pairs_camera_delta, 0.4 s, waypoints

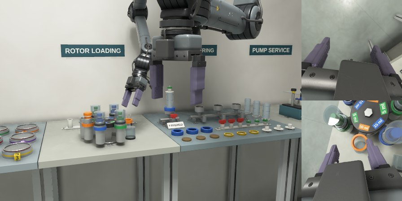R -93 13 1236, -28 90 -34, -69 6 72, 63. L 52 -11 583, 0 98 18, -72 -12 68, 94. Base. Camera 394, 0 -98 -18

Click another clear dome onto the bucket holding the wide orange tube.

R: position x=+9 y=+56 z=+11 rotation rx=+16.7 ry=+22.1 rz=-6.6 grip=+1 | L: position x=+0 y=+0 z=+0 | base forward=+0 left=+0 turn_left=+0.0
